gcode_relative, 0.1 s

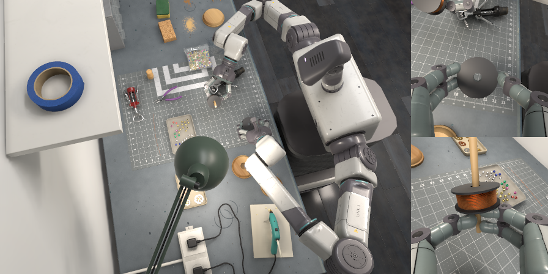R 528 -153 104, 54 61 -58, 83 -48 28, 2, tips 0 -12 129, 12 7 132, -12 7 132. L 416 0 129, -1 -71 -70, -98 -12 13, 48, tips 0 32 146, 12 -33 147, -12 -34 146. Camera 699 396 1222, -8 -33 -94, -97 23 1

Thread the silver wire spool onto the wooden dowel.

T1 G91 G1 X0.0 Y0.0 Z0.0 A0.0 B0.0 C0.0 S0.0
T2 G91 G1 X12.2 Y-1.1 Z11.5 A-2.7 B1.5 C2.5 S33.3
